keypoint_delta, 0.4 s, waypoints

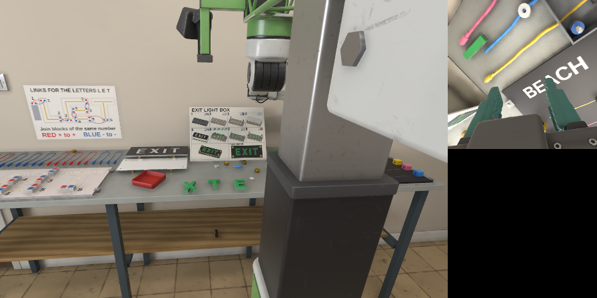R 423 425 1272, -26 96 12, 87 29 -39, 60. Base. Camera 537, 1 36 93, 100 -2 0

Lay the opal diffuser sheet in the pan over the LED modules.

R441507452500459577456494541
